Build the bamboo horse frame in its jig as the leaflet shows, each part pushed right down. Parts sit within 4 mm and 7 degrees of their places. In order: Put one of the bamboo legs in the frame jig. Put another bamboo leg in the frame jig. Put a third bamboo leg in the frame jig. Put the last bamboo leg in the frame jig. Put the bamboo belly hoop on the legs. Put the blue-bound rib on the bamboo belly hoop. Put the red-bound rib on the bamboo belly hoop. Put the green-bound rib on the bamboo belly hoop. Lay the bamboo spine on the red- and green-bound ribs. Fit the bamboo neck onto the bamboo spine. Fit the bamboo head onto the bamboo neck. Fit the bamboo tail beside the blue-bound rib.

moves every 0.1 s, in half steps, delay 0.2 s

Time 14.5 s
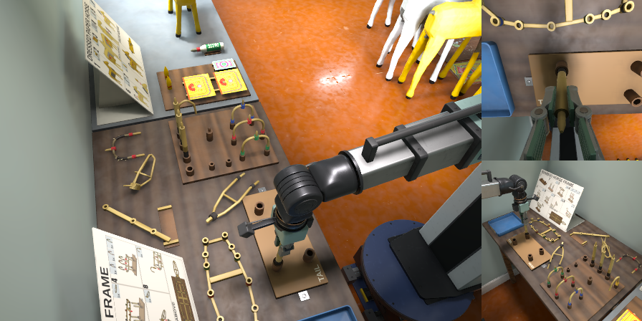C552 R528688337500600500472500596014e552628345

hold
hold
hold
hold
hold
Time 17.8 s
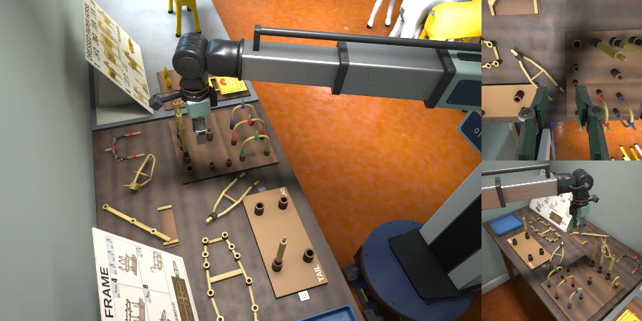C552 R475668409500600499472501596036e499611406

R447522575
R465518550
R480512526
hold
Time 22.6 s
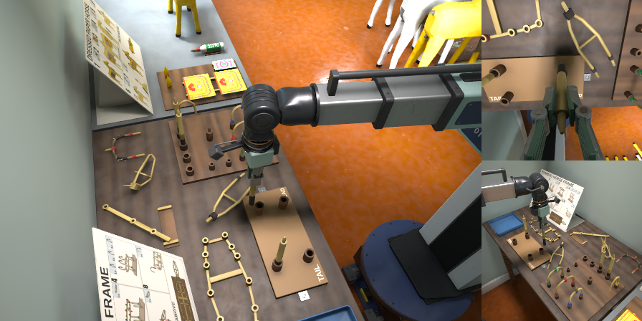C552 R515675374500600500473500596014e540617376

R603504404
R601504405
R593506413
R582508422
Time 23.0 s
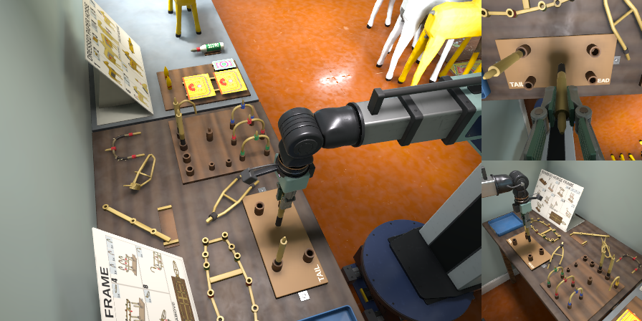C552 R532676359499600500473499596014e557617363

R562510441
R542512461
R524510479
hold
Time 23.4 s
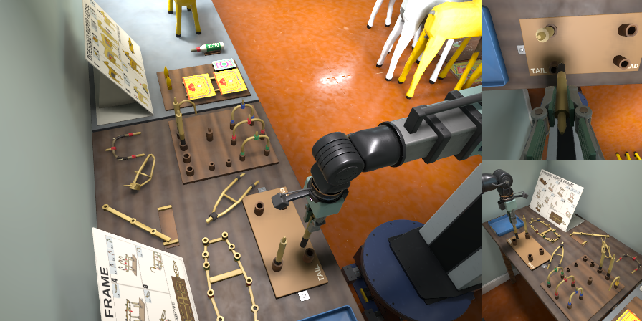C552 R547677345499600500473499596014e571619351

hold
hold
hold
R500504500
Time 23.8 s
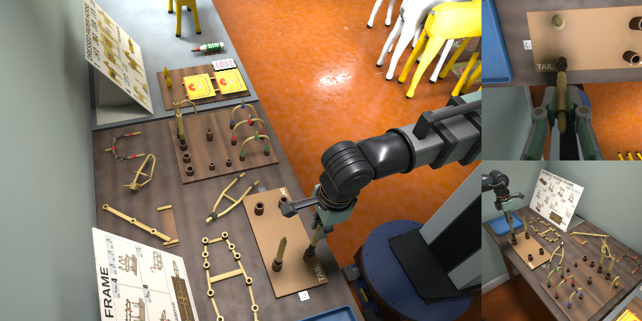C552 R549678343500600500473500596014e572619351

R503510501501500497500
R503516501
R501520502
R501524502500500500500
R500530500
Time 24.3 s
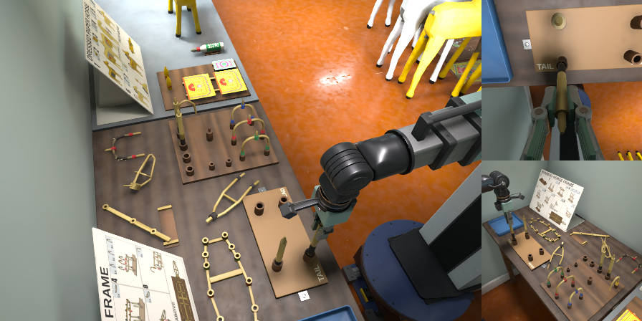C552 R549680343501600500473500596014e572621351

R500534500
R500536500
R500534500
R500528500
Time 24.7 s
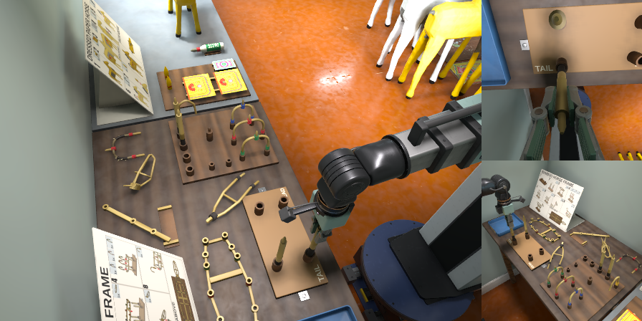C552 R549685343501600500473500596014e572625351

R500520500
R500512500
hold
R500506500
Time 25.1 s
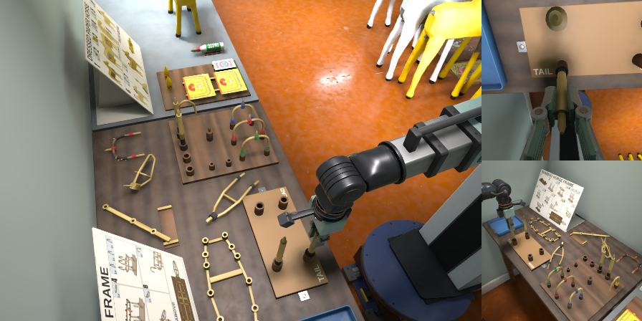C552 R549689343501600500473500596014e572628351

R500504500
R500502500
hold
hold
R500502500500500500517
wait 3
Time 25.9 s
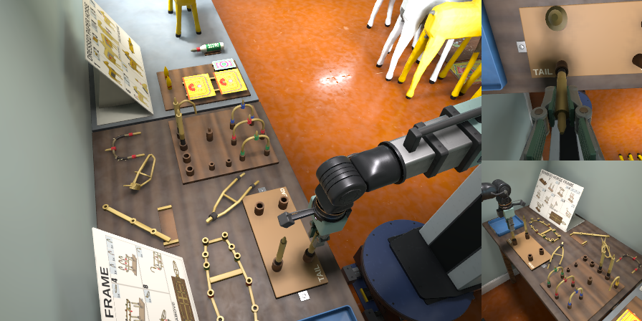C552 R549689343500600500473500596014e572628351

hold
hold
hold
hold
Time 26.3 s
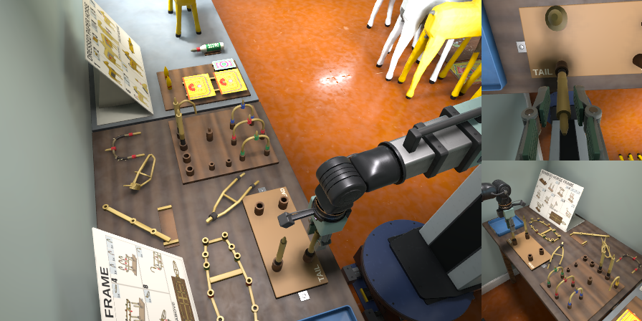C552 R549689343500600500473500596031e572628351

R500488500
R500474500
R500452500
R500434500
